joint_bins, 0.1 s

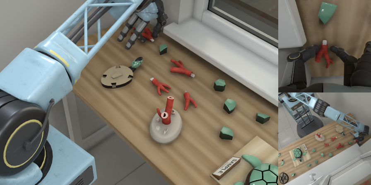R joints -7 79 34 48 -39 61 -127, 906 312 23, 0 0 -100, -96 29 0, 36, tips 0 -31 176, 30 124 157, 0 29 178, -30 125 157. Torso joints 558. Base. Camera -104 -457 945, 55 45 -71, 64 -77 1

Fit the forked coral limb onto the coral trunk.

128 128 128 128 128 127 128 59 128 129 128 128 128 128 128 126 128 128 128 128 128 128 128 128
